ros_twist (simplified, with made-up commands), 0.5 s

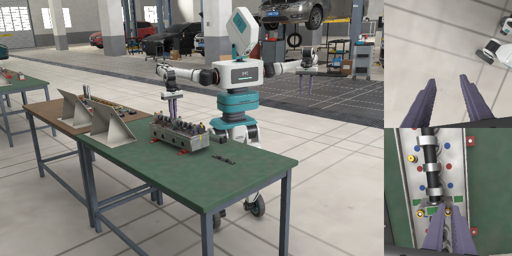R 166 -518 186, 1 0 -100, 11 -99 0, 12. L 345 335 272, 0 0 -100, -72 -70 0, 44. Base. Camera 2135 -1108 763, -90 32 -30, 35 93 -5

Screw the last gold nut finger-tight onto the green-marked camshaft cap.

right_twist: {linear: {x: -0.001, y: 0.001, z: -0.001}, angular: {x: 0.01, y: -0.01, z: -2.18}}
right_gripper: {position: 0.000}
left_twist: {linear: {x: 0.000, y: 0.000, z: 0.000}, angular: {x: 0.00, y: 0.00, z: 0.00}}
left_gripper: {position: 0.044}
cmd_vel: {linear: {x: 0.000, y: 0.000}, angular: {z: 0.000}}
